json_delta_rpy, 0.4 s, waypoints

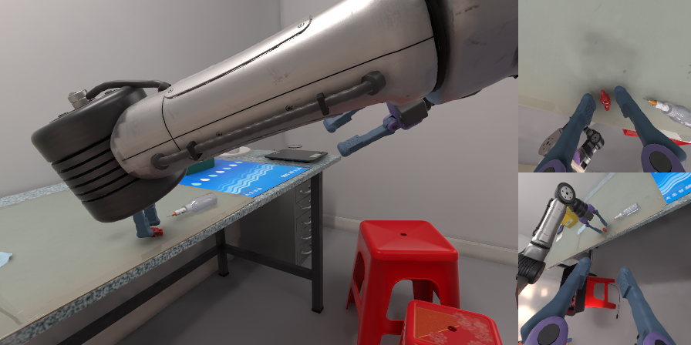R 372 248 194, 26 83 -49, 34 -55 -76, 45. L 497 599 28, 3 -6 -100, 99 -14 4, 32. Camera -107 471 272, 95 -16 -25, -18 -98 -5

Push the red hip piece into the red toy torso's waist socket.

{"right": {"position": {"x": 0.0, "y": -0.3, "z": 0.2}}, "left": {"position": {"x": -0.6, "y": 2.2, "z": 56.4}, "rotation": {"roll": 0.1, "pitch": 0.0, "yaw": 0.0}, "grip": 0.50}}
